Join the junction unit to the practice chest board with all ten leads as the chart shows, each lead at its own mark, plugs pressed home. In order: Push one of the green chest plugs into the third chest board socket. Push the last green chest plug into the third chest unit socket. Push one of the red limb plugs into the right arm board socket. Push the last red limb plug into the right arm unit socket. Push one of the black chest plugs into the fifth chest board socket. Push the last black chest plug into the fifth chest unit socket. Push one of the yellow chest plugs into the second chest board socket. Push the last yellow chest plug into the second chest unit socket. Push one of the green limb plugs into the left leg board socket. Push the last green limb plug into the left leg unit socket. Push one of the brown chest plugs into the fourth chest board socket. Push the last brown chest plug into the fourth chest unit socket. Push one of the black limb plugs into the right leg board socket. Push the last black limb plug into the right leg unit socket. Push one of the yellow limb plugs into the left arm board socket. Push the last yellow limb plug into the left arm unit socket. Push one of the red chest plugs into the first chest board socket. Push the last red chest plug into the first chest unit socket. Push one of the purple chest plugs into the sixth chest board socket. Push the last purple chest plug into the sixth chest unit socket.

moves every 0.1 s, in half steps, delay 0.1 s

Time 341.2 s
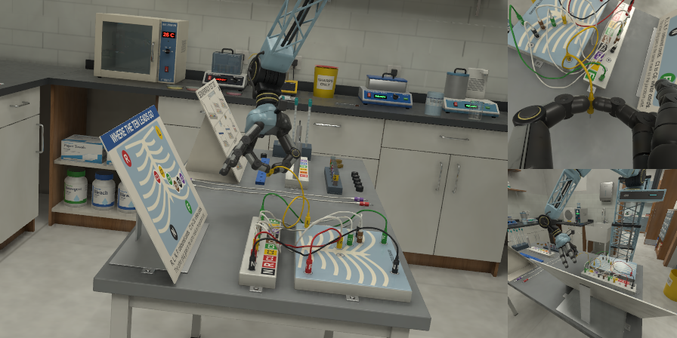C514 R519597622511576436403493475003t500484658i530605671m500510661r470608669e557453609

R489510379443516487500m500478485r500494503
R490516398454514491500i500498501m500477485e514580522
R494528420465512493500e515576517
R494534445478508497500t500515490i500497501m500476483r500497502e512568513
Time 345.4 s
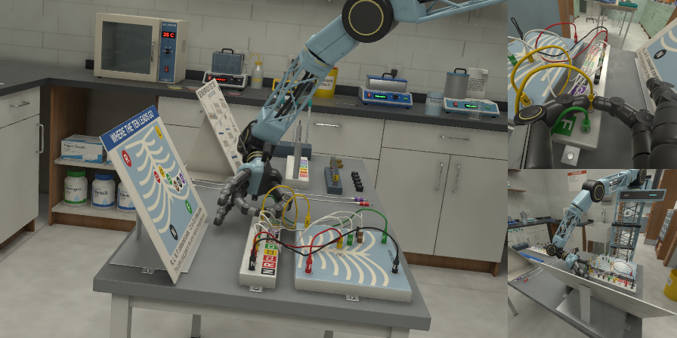C514 R515617597508540409401496490002t500484659i530594676m500510662r470595676e566498615

R498512504
hold
hold
hold
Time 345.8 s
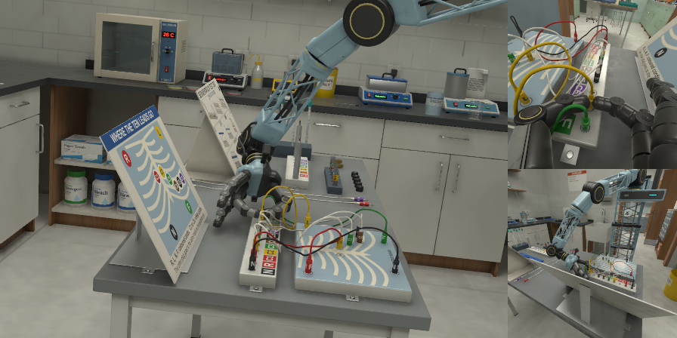C514 R515618597508540409401496490002t500484659i530594676m500510662r470595676e567500615

hold
Rt500518488i500503499m500473480r500503499
Rt500509493i500514493m500486489r500514493
Rt500499498i500521487m500503496r500521488
Rt500495499i500524484m500509498r500516490
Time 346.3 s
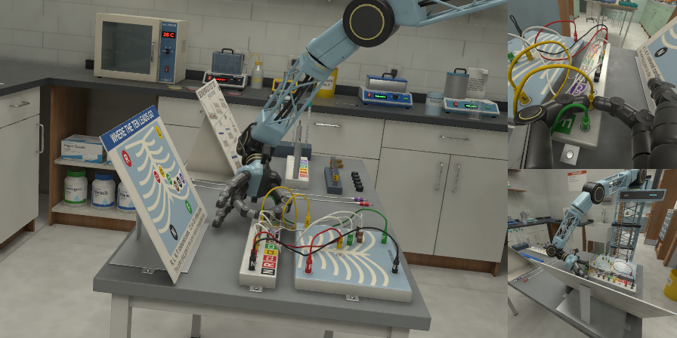C514 R515618597508540409401496490002t500484659i530599675m500510662r470599674e567500615

Rt500495499i500517487m500510499r500516489
Ri500510492r500512491
Ri500505496m500503501
Rt500500499
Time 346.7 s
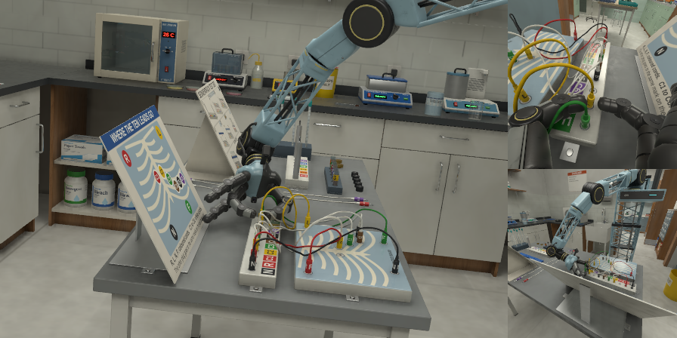C514 R515618598508540409401496490016t500479658i530622659m500519660r470621660e567501616

Rm500499500r500501499
hold
Rt500500501
hold
R500496497507500500500
R499486496520500497500
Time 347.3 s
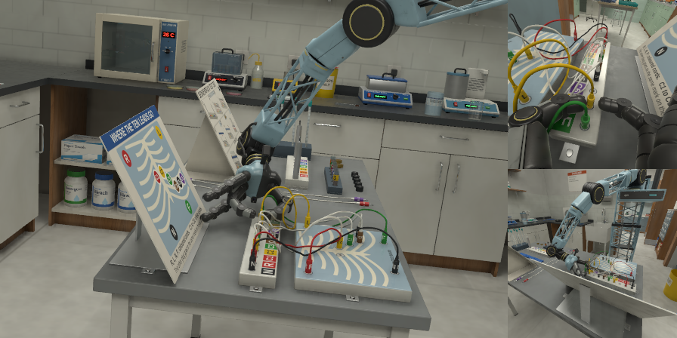C514 R515618598508540409401496490017t500479658i530625657m500519660r470623658e567500616

R498474494532500496500
R501468494538500497500
R504472495533500498500
R502482499520500497500
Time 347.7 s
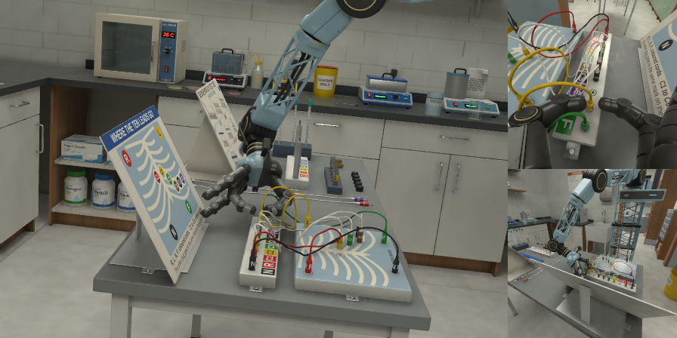C514 R515615597508556417401499490017t500479658i530625657m500519660r470623658e558482609

hold
hold
hold
R500500497t500501500m500499500
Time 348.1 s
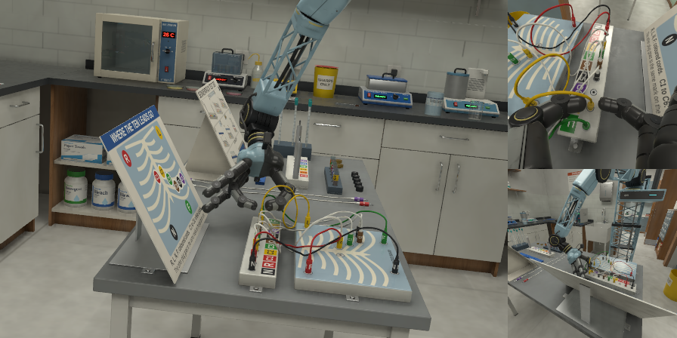C514 R515613597508563423400501490017t500479658i530625657m500519660r470623658e556473605

Rt500505500m500495500
hold
Rt500505500m500495500
Rt500504500m500495500
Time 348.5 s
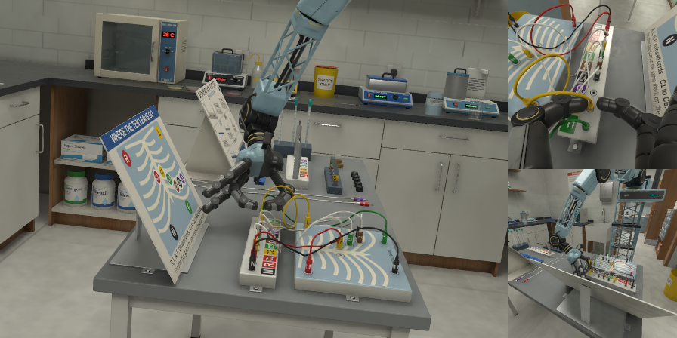C514 R515613597508563423401501490010t500482658i530625657m500515660r470623658e555474604

Rt500504500m500495500
Rt500504500m500495500
Rt500504500m500495500
Rt500505500m500495500
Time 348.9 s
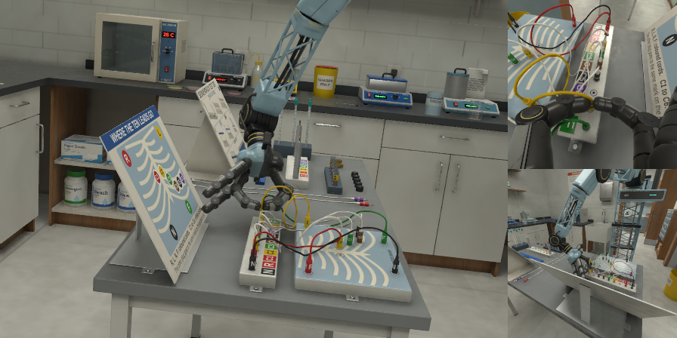C514 R515613597508563423401501490001t500486659i530625657m500510660r470623658e555474604

Rt500505499m500494499
Rt500502498m500496498
Rt500508494i500497503m500486491r500499501
Rt500515490i500494506m500477484r500496504
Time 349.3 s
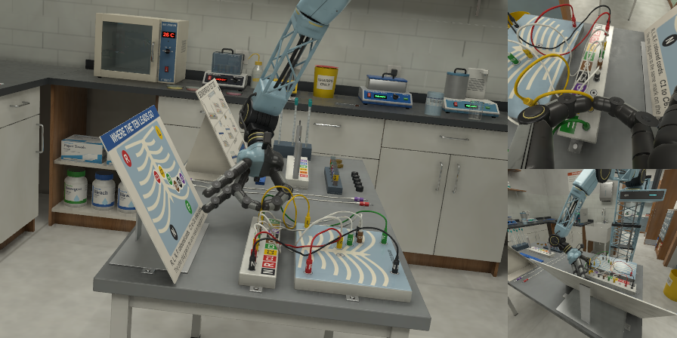C514 R515613597508563423400501490000t500488660i530625657m500509662r470623658e555473605

Rt500519487i500491507m500472479r500492507
Ri500491507r500491507
R502504499i500491506r500492506
R502508499i500496503m500471478r500492506
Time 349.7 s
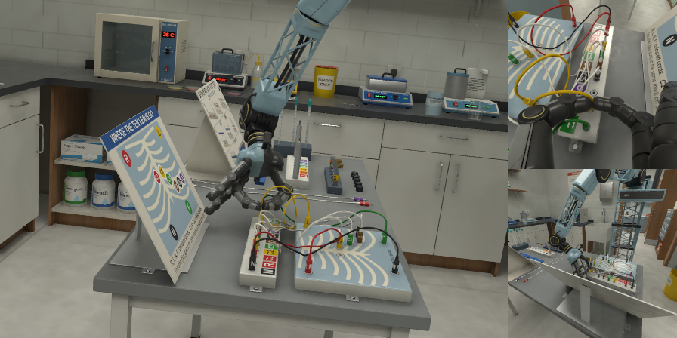C514 R515613597508563423401501490000t500488659i530613666m500509661r470616664e555473604

R500514497i500499501r500492505
R500518497m500473480
R502520499m500474481r500497502
R500522500t500515490m500477485r500496502
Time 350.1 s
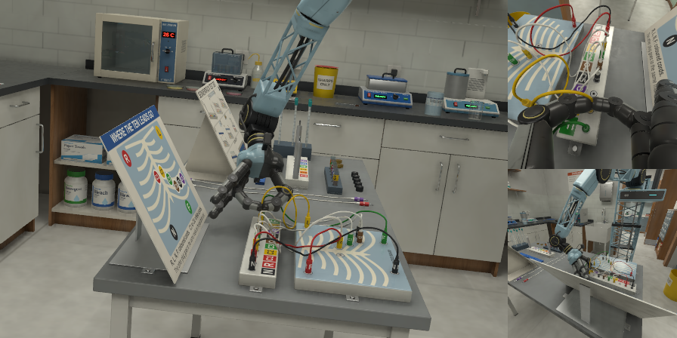C514 R515613596508563423401501490000t500489658i530608670m500507659r470606671e555474604

R501524502t500513492i500501499m500480488r500497501
R502524503t500511494i500503498m500484491r500501499
R502524506t500509495i500504497m500487493r500501499
Rt500506497i500504497m500491496r500503498
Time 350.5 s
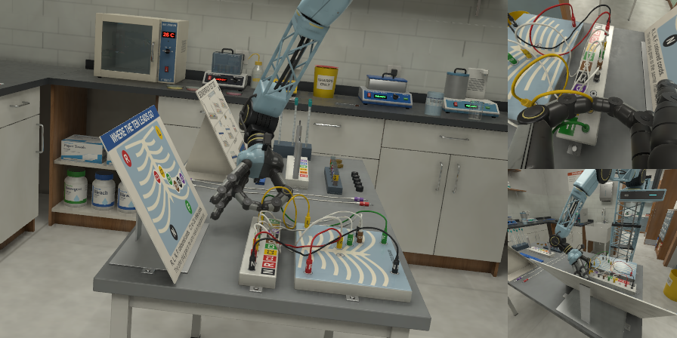C514 R515614596508563423401500490000t500488658i530609670m500507659r470603672e555475604

Rt500504498i500505496m500494498r500505497
Ri500508494r500508495
R501520504i500509493r500508495
Rt500506498m500492497
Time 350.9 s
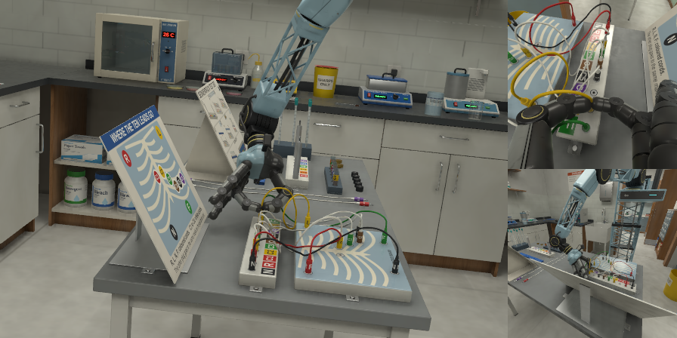C514 R515614596508563423401501490000t500487658i530612667m500508660r470609669e556475604

hold
R501516504i500504496
R501512504t500500499i500505496m500500499r500504496
R501506504t500492500i500509492m500510500r500509493
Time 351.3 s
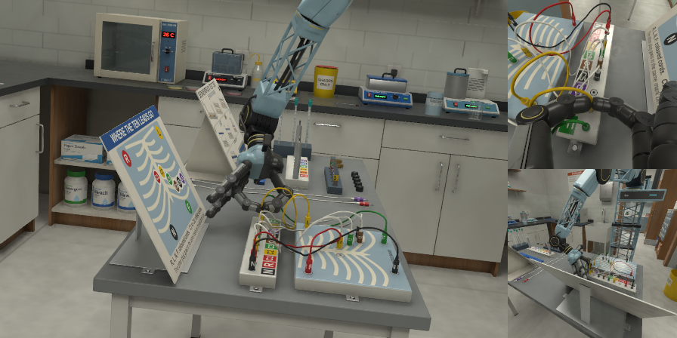C514 R515614597508563423400501490000t500487658i530615665m500508660r470614666e556475604

R502500503t500488500m500514500r500510492
R500486500t500488501i500505496m500514501r500507494
R500468500t500492501i500505496m500508501
R499452506t500497500i500505496m500503500
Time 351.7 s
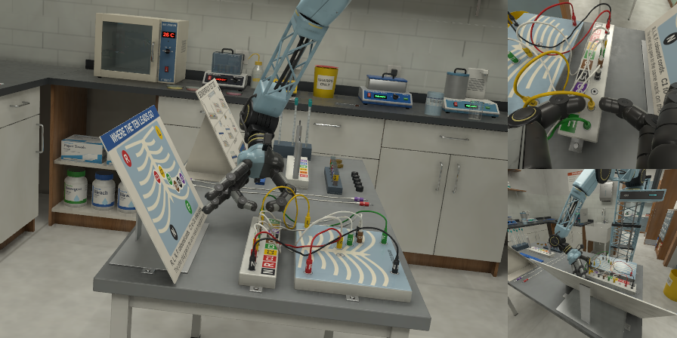C514 R515613597508563423400501490022t500476658i530621660m500522660r470623658e555474604

R497436520i500502498
R502428533506504501500
R517436544518514501500t500501500e494402485
R533448548528524502500e496382471
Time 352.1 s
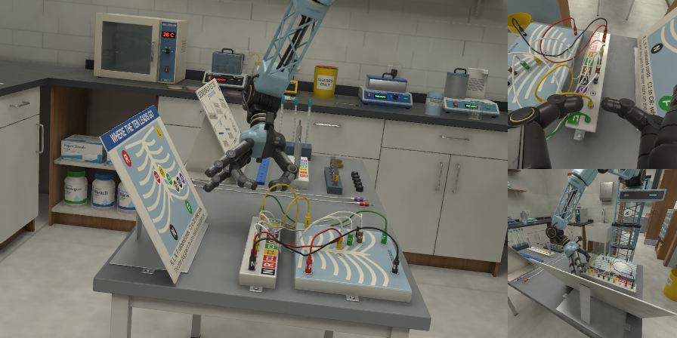C514 R515600602506565424400500493025t500475658i530624657m500523660r470624657e555463604

R540456548536532501500
R547466545540540498500
R553474543545546494500
R563482546547552490500
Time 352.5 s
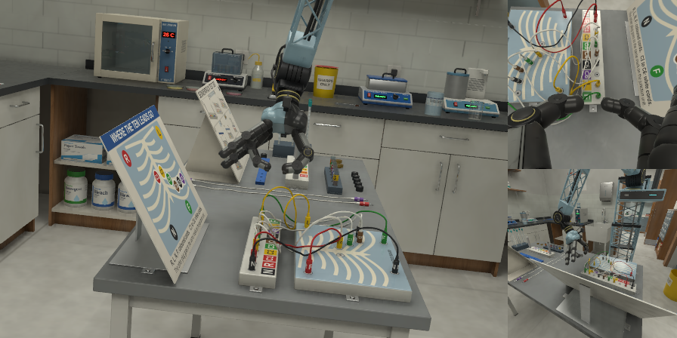C514 R523593612489582444402499517024t500475658i530624657m500523660r470624657e555439598

R579490564547564486500
R595498586543574484500
R605504599537578483500
R603506601530578480500
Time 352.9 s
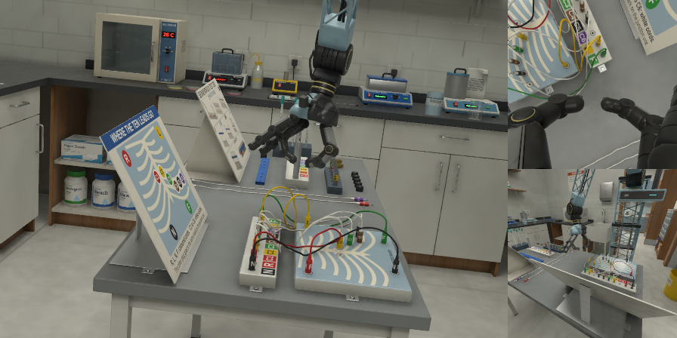C514 R540591627479595479419496559024t500476658i530624657m500523660r470624657e556422590

R601510597525576480500
R598512600520574480500
R597514602516572481500
R598518604513570481500e509526553
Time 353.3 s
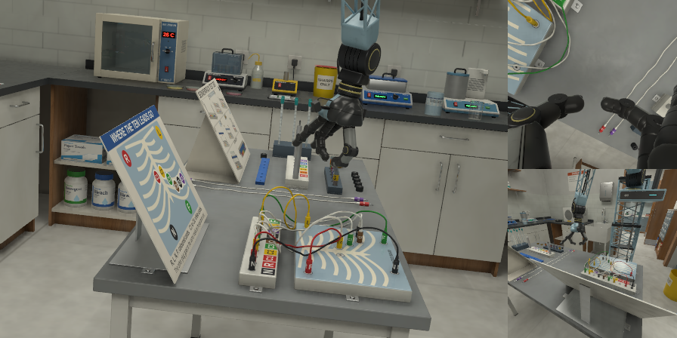C514 R560592647488599503459492591024t500476658i530624657m500523660r470624657e558420593

R595524604509568486500e510534562
R591538597507562490500
R577560585504548495500
R560578565503534498500
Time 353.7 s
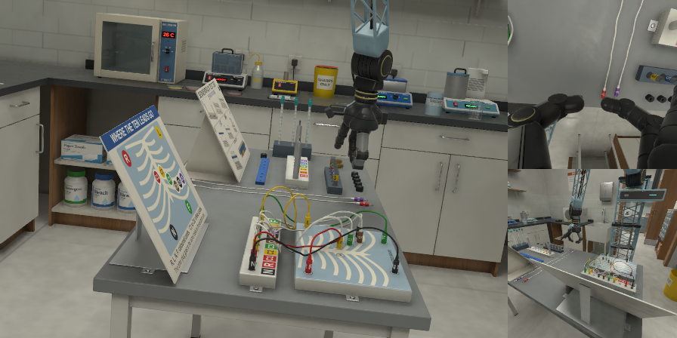C514 R579598667500599511503489599024t500476658i530624657m500523660r470624657e560426606

R542578544503522500500
R524566527503514500500
R513546515
R507528510502502499500e496530501
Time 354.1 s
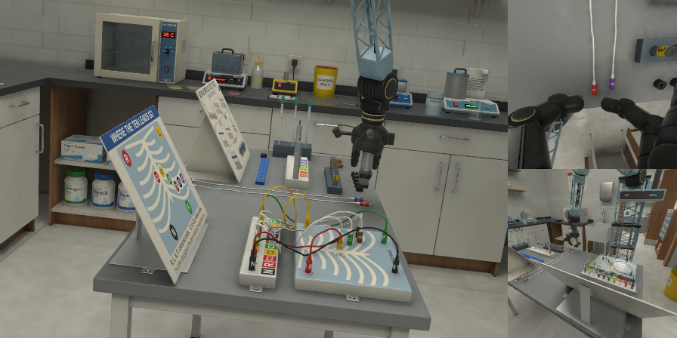C514 R587613676502599511517488598024t500476658i530624657m500523660r470624657e563441618

hold
hold
hold
hold
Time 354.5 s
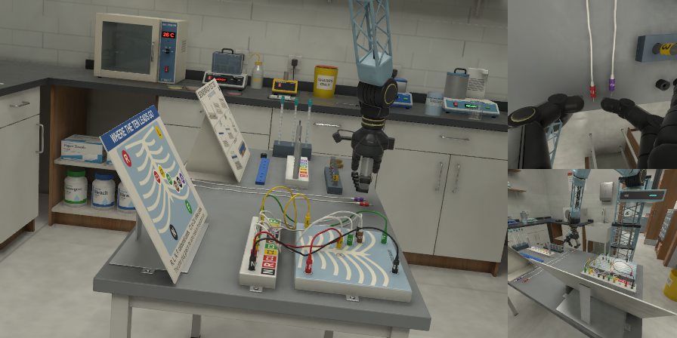C514 R588615676503599512517488598024t500476658i530624657m500523660r470624657e562445618

R501512502
R500524503
R500540503500498500500
R500550503
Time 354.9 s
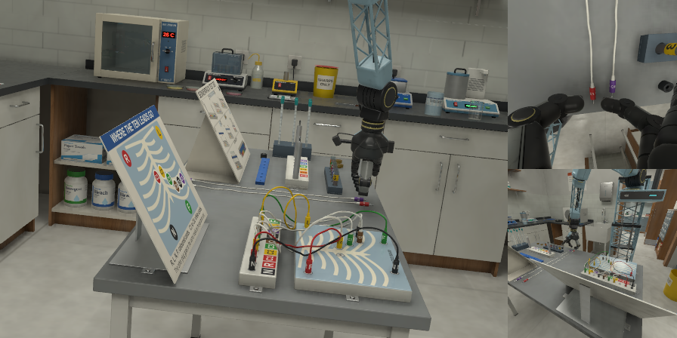C514 R588618677503599512517488598024t500476658i530624657m500523660r470624657e562447619

R501548502501498502500
R500536500
R500524500
R499516498
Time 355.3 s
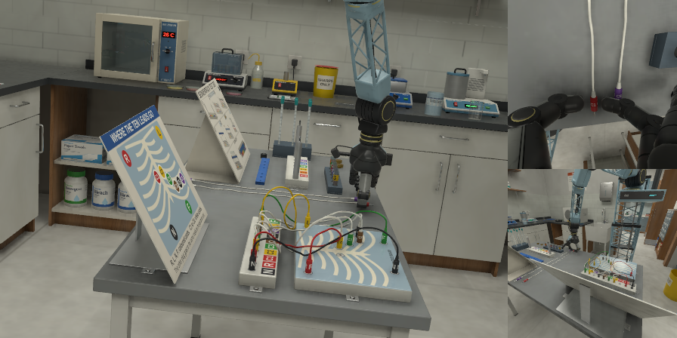C514 R588627677502599512516488598024t500476658i530624657m500523660r470624657e563455621

R500510500
Rt500499501
hold
hold
R501504504t500501501m500497500
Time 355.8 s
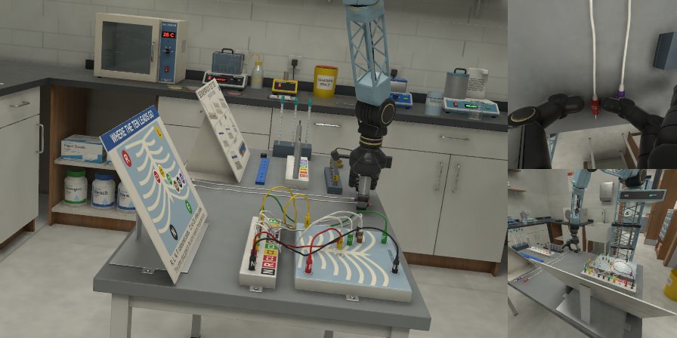C514 R588628677502599512516488598023t500476656i530624657m500523660r470624657e563457621

R500504507t500503501m500495500
R501504509e499506498
R501504509t500503501m500495500e499506498
R500504507m500495500e499506498
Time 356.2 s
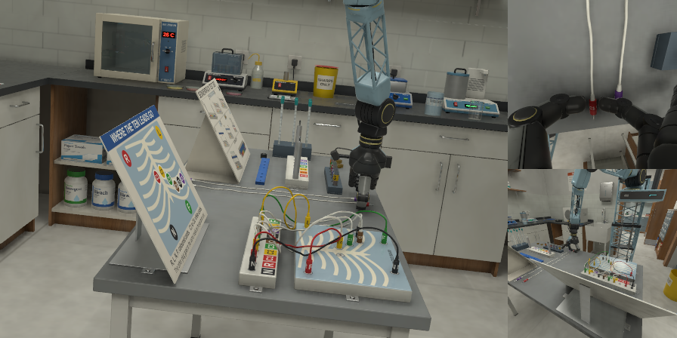C514 R588628678502599512516488598016t500479656i530624657m500519660r470624657e563457622

Rt500502501m500495500e499506498
Rt500502501m500495500
Rt500503501m500496500
Rt500503501m500496500
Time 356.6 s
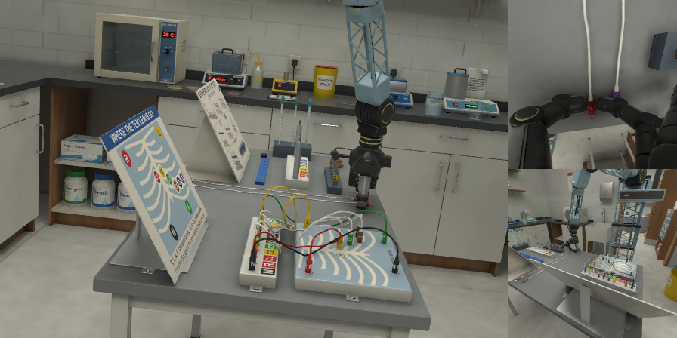C514 R588628679502599512516488598008t500481657i530624657m500513659r470624657e563457621

R501504502t500499501m500500501
Rt500501500i500498502m500496498r500498502
R501504502t500502499i500496504m500495497r500496504
R500498500m500495498r500495504
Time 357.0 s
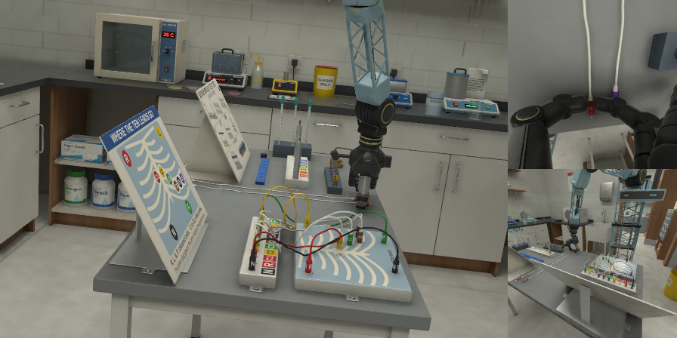C514 R588628679502599512516487598006t500482657i530624658m500511660r470624658e563457621

R500492500i500498502r500495504
R500484500
R500474500
R500456500t500504499i500499501m500495498r500497502
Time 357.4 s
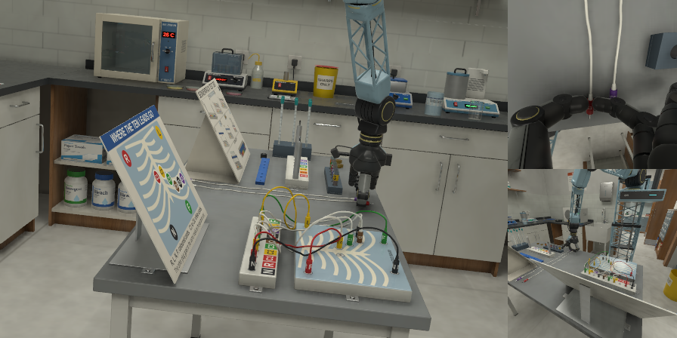C514 R588626679502599512516487598004t500482657i530621660m500510659r470619662e563456621

R500446500i500498501m500494497r500497503
R502448499t500505498m500493497r500497503e500452490
R502460499t500506498i500499501m500492496r500497502e501468494
R500478500t500506497i500495504m500491495r500500499e500484497
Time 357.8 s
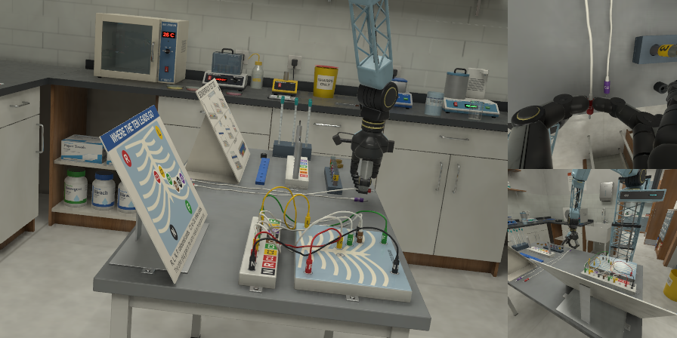C514 R588616679502599513516487598004t500483658i530619662m500510660r470616664e563447620

Rt500507497m500490495r500500499
Rt500507496i500497502m500489494r500498502
Rt500508496i500498501m500488493r500496503
Ri500498501m500487493r500495503
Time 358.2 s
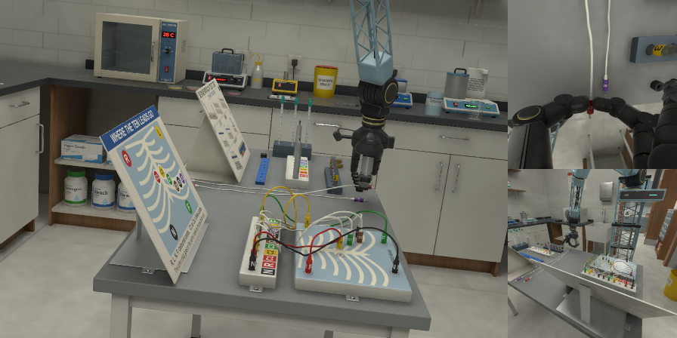C514 R588614679502599512516487598003t500483658i530614665m500510660r470615665e563445620

R499496496500498500500t500509495i500496503m500486492r500497502
R499490491500496500500i500496503r500498501
R496478478500490500500i500496503m500485491r500498501
R494466465500482500500t500510494m500484490r500497502
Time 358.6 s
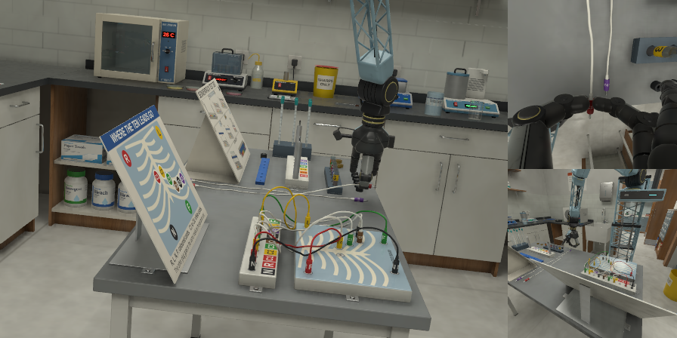C514 R588613678502599512515487598003t500483658i530610668m500510661r470610668e563444619

R488452447500474500500
R483440429499464498500e474450420
R478438409499456498500t500511493i500499500m500482489r500498501e467454393
R476446389502448499500e464464373
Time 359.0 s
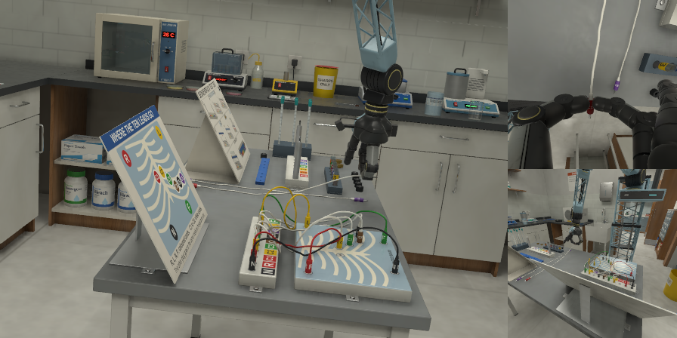C514 R585603666499599512494488599003t500483658i530609669m500510660r470608670e559436608

R475464374500444503500t500512493i500498501m500481488r500497502e464484363
R472484367496442508500t500513492i500496502m500480487e468508368
R472498367491440514500r500497502e473524386
R472504367487440522500t500514492i500496502m500479486e482528414
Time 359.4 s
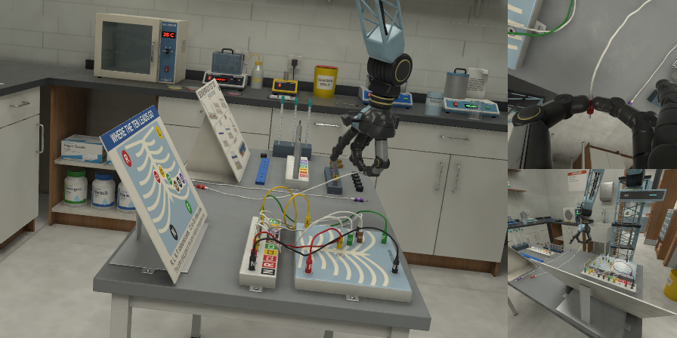C514 R579596641491599510457487589003t500484658i530605671m500510661r470605671e552432582

R473504368480440527500t500514491r500497501e490526453
R472502370472442530500i500497502m500478485r500497501e495524486
R471502372465442530500t500515491m500477484e495526511
R471504372460442529500t500515490i500497502m500476483r500498501e496530525
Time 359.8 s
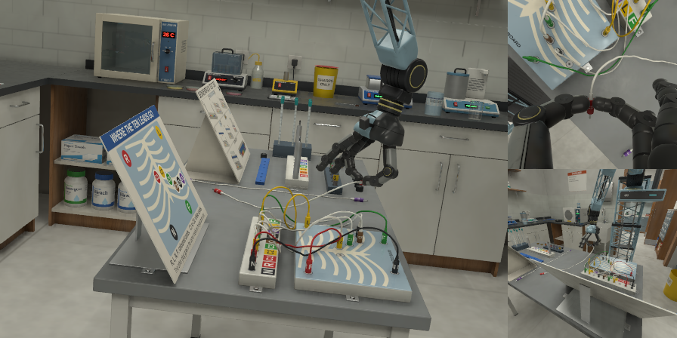C514 R573596615474596489426487566003t500484658i530602673m500510661r470601673e549437568

R468504372457442526500e498532531
R467504370453444524500t500516490i500497501m500475482r500498501e497534530
R466504372451446521500e496540525
R466504372449448515500t500517489i500498501m500474481r500497502e497548520
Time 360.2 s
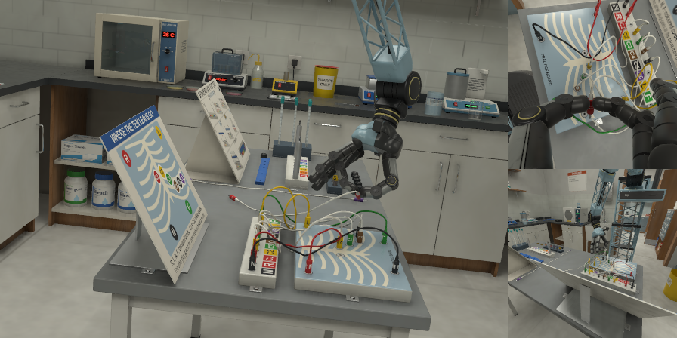C514 R567597588470582452408487536003t500484658i530598675m500510661r470599674e548442571

R466508379451450511500e495550506
R469518386456456507500t500517488i500498501m500473480r500497502e494558495
R474526403464466504500e495564494
R479532424471474501500e497566492
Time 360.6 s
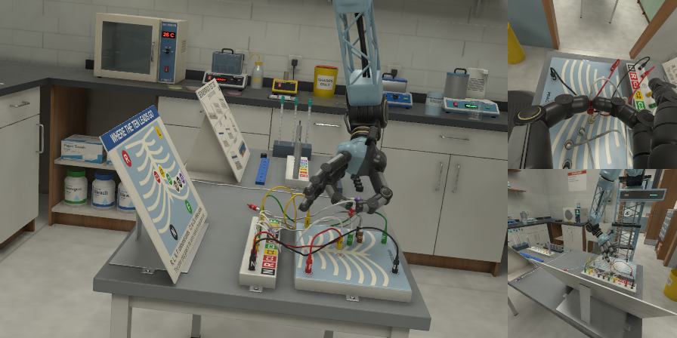C514 R560599563486562423401487508003t500484658i530597675m500510661r470597676e547451571

R487530448478482501500e498554501
R492522466486490501500t500518489i500499501m500472480r500499500
R495514484493496500500
R497504492
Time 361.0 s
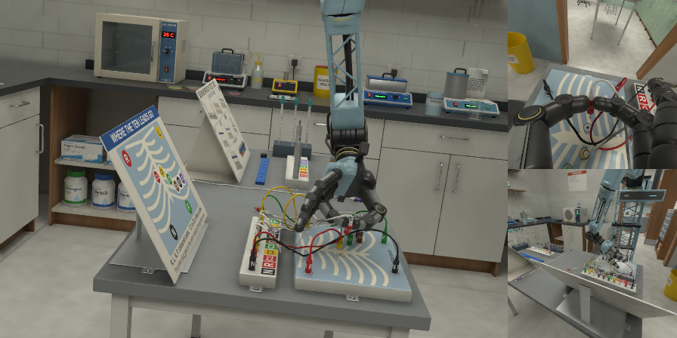C514 R558604553495551414401487499003t500484658i530596676m500510661r470595676e547462570

hold
Rt500518488i500499500m500471479
hold
R501502502
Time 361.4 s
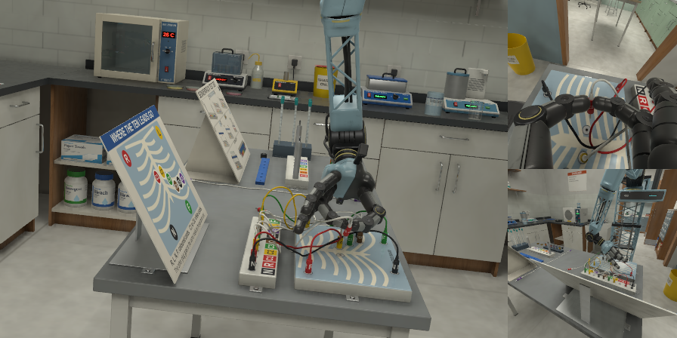C514 R558604553495550414401487499002t500484659i530594677m500510662r470595676e547463570

R499514506
R498530511
R498540514
R499542513
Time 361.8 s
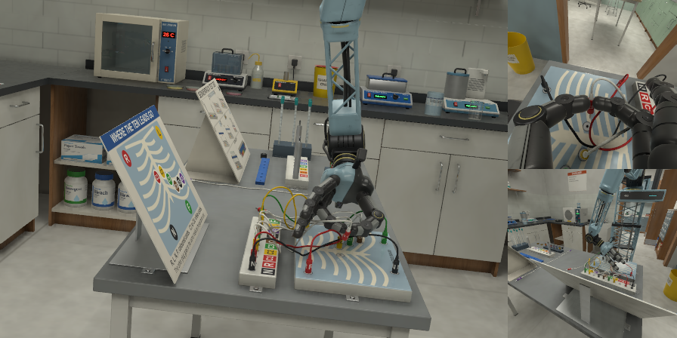C514 R557608554495550414401487498002t500484659i530594676m500510662r470595676e547466571

R499532506
R501522502
R500512500
R501510502
